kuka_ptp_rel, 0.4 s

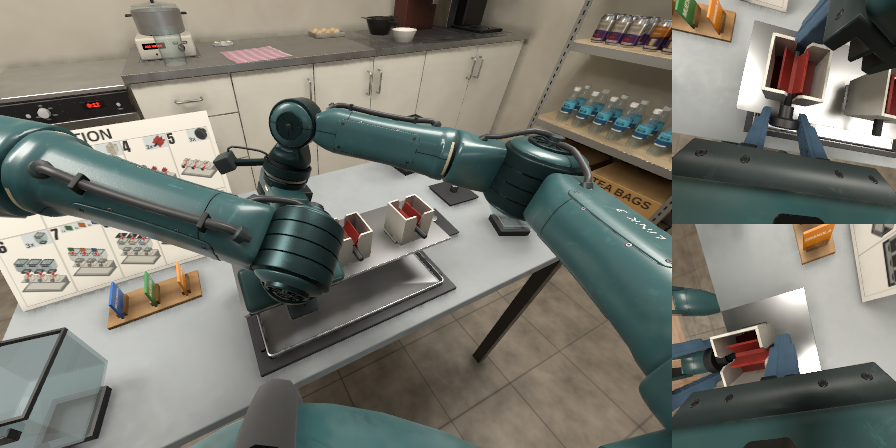R joints 84 16 -81 83 99 -83 -37, 458 35 135, -15 32 -94, 97 23 -8, 0. L joints 103 10 -102 123 73 -92 127, 364 11 132, 46 12 -88, 24 -97 -1, 36. Torso joints 309. Base. Camera 109 -15 484, 73 -13 -67, -18 -98 0

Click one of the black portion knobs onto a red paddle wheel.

R: PTP_REL {A1 0.14, A2 -1.17, A3 0.10, A4 -2.36, A5 -0.01, A6 -0.35, A7 -1.14}
L: PTP_REL {A1 0.11, A2 -0.87, A3 0.63, A4 1.40, A5 0.61, A6 -1.09, A7 1.98}
L: GRIP(0.0)
